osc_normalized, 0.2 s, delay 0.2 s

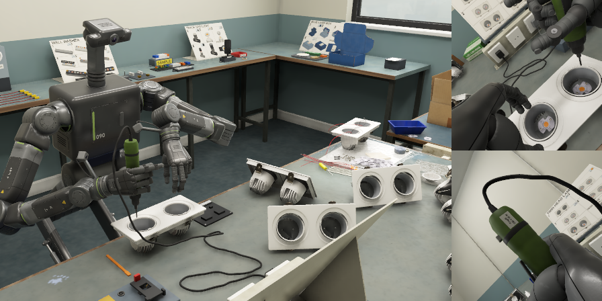R 510 -126 1034, 30 94 15, 88 -33 35, 62, tips 14 -8 123, 15 93 126, 6 45 78, -10 40 75, -24 39 70. L 456 -19 920, -2 -9 -100, -96 28 0, 57, tips 15 -10 125, 23 -82 125, 6 -83 125, -10 -40 66, -21 -39 60. Base. Camera 1492 -877 1572, -63 68 -37, 73 69 1

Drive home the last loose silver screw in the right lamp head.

[0.000, 0.000, 0.000, 0.000, 0.000, 0.000, 0.09, 0.003, 0.021, 0.001, 0.000, 0.000, 0.000, 0.002, -0.002, -0.008, 0.000, 0.001, -0.011, -0.006, 0.002, -0.008, 0.000, 0.000, 0.000, 0.000, 0.000, 0.000, -0.20, 0.000, 0.000, 0.000, 0.000, 0.000, 0.000, 0.000, 0.000, 0.000, 0.000, 0.000, 0.000, 0.000, 0.000, 0.000, 0.000, 0.000, 0.000]
